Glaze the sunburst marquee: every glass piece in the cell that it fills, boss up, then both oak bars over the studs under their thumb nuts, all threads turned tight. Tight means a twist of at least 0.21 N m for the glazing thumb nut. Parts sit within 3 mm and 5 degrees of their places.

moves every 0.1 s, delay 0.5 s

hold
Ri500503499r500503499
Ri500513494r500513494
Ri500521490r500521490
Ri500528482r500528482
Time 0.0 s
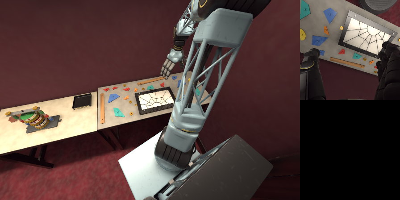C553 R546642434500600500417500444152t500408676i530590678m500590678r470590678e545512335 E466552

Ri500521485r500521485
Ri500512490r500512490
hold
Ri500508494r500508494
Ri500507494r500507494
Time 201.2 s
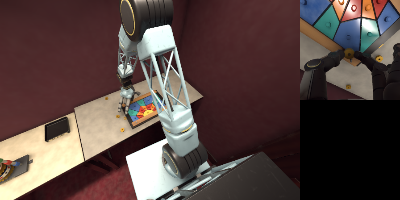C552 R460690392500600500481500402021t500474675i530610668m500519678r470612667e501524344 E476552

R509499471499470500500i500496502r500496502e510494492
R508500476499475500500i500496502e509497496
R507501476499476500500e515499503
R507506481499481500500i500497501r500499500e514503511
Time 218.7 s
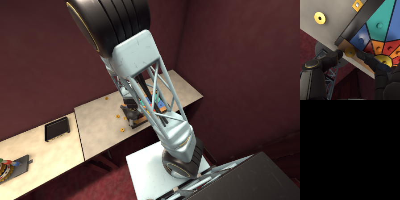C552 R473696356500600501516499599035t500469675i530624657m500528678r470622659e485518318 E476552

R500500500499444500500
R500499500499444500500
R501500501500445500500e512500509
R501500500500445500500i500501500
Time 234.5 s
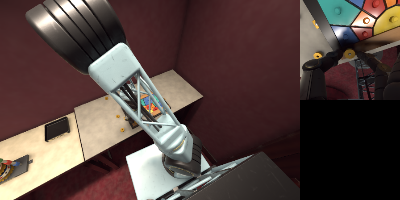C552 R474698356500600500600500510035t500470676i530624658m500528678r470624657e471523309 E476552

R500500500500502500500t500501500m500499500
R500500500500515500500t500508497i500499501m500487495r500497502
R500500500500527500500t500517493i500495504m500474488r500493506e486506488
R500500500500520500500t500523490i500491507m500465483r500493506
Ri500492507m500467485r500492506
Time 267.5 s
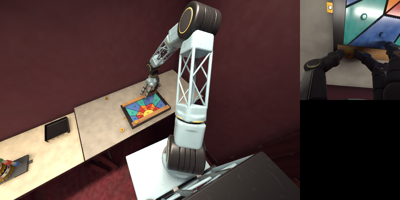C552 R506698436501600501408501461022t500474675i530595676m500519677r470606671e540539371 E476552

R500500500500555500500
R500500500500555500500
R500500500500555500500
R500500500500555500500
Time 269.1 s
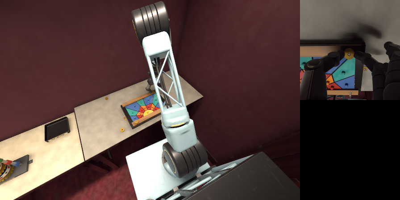C552 R508699436498600500596501527022t500474675i530594677m500519677r470606671e497540363 E476552

R498500500500548500500
R497500500499547500500m500472488
R497500500500547500500
R497500500500546500500
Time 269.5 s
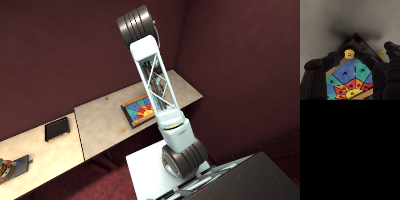C552 R508699436499600501588502453022t500475675i530594677m500520677r470606671e486543361 E476552

R497500500500535500500
R498500500500517501500
hold
hold
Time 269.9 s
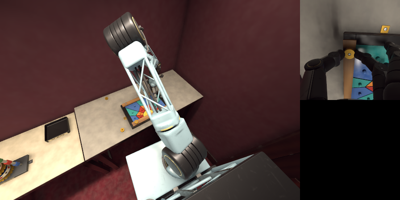C552 R507699436499600501534502406022t500475675i530594677m500520678r470606671e475548358 E476552

Rt500513495m500478491r500501499
Rt500504499m500492498
R498499500t500499500m500500501r500501500
R498497500500496500500m500501500
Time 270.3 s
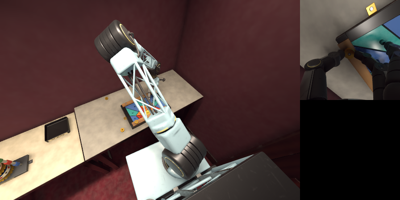C552 R507699436500600502492502400021t500475675i530594677m500520678r470606671e470551357 E476552

R499495501499479499500t500499500r500503498
R502493502499460499500m500500499
R502493502499452500500t500497500m500502499r500499501
R502496501499452500500m500503499r500499501
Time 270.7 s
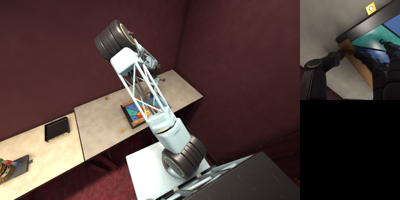C552 R507698436500600502493502400024t500474676i530594677m500521678r470603673e470551357 E476552

R501499500500453500500i500507497m500505500r500504497
R500500500500452500500i500517491m500505500r500509493
R501500500500452500500i500517491r500512491
R499500500500452500500i500516490r500511492
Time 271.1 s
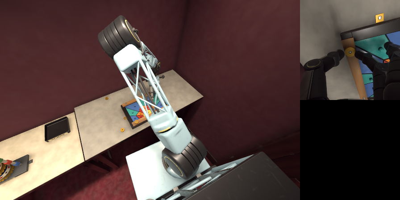C552 R507696436500600500541500409026t500473675i530594677m500522678r470607671e477546358 E476552

R499500500500451500500i500515489r500516487
R500500499500450500500i500513490r500512490
R500500499500450500500
R500499500500450500500t500499500r500505496
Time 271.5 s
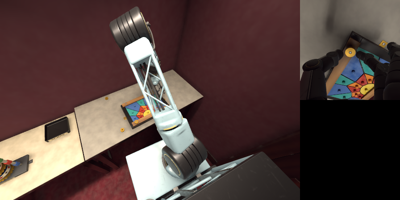C552 R507696437500600500592500460034t500470676i530607670m500527678r470609670e488542360 E476552

R500500500500450500500i500501499r500505496
R501500500500449500500r500505496
R500500499500448500500
R500500500500448500500i500502498
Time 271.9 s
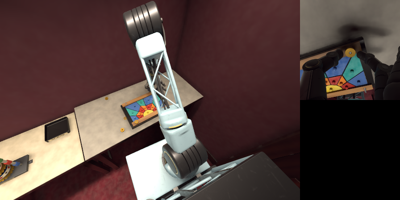C552 R507696436500600500594499534034t500470676i530623658m500528678r470620661e498538362 E476552

R500500500499448500500
R500500500499448500500
R500500500500448501500i500503497
R501500500500448501500
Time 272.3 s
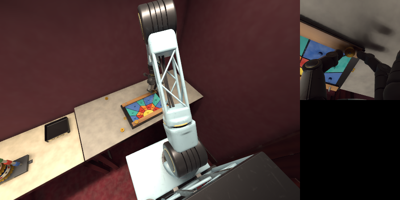C552 R507696436500600501542499591035t500470676i530623659m500528678r470624658e509536363 E476552

R501500500500449500500
R500500500500449500500
R500500499500448500500
R501500500500448500500
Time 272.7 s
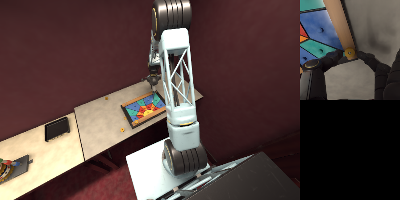C552 R506696436500600501464499593035t500469676i530623659m500528678r470625657e521535366 E476552

R500501500499448500500
R500501500499449500500
R500500500500450500500
R500499500500451500500
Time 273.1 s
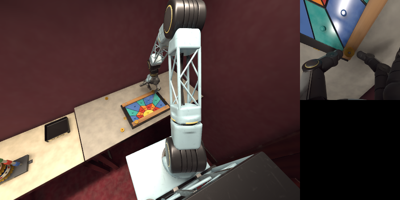C552 R507696436500600501408500539035t500469676i530622659m500528678r470625657e532536368 E476552

R500500499500451500500
R500501500500450501500
R500502500499450500500
R500503500500451500500
